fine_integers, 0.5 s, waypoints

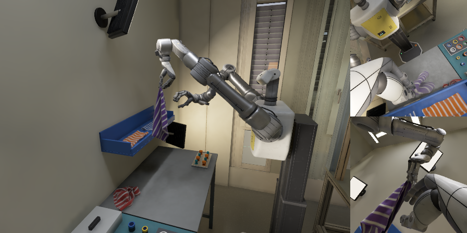R 597 -4 565, 54 70 -47, 29 37 88, 32, tips 15 26 134, 25 75 135, 7 76 135, -12 75 131. L 669 98 683, 53 7 -85, 84 12 53, 0, tips 17 -45 135, 25 -56 136, 7 -54 137, -11 -51 132. Base. Camera 216 1178 831, 31 -91 -28, -95 -32 -1
59685,-364,56481,7901,23044,13891,3249,1464,2644,13367,2460,7474,13517,654,7553,13479,-1151,7508,13126,66879,9766,68309,17771,20475,5861,0,1750,-4457,13473,2475,-5577,13621,712,-5354,13678,-1119,-5143,13157,0,0,0

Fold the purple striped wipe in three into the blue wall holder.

59658,-370,56494,7883,23067,13888,3245,1497,2648,13371,2439,7511,13586,657,7546,13482,-1146,7474,13167,66873,9752,68318,17771,20472,5861,0,1958,-6701,12520,2134,-3997,12962,595,-4494,13218,-1119,-5139,13158,12,0,0
